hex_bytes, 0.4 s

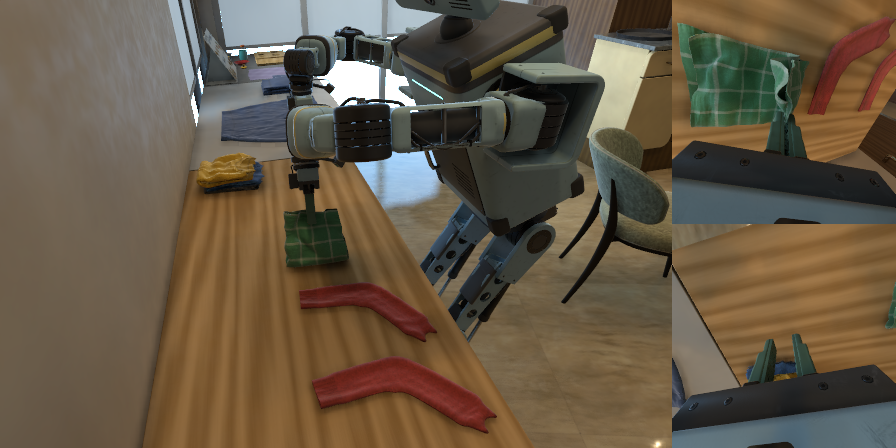R -115 463 1239, 0 100 0, 22 0 -98, 24. L -80 536 847, 5 90 -43, 13 -44 -89, 2. Base. Camera 1445, -2 55 84, 100 4 0

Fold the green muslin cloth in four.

800800800800800800C8880870580D6D77FB7F7F8A800800800
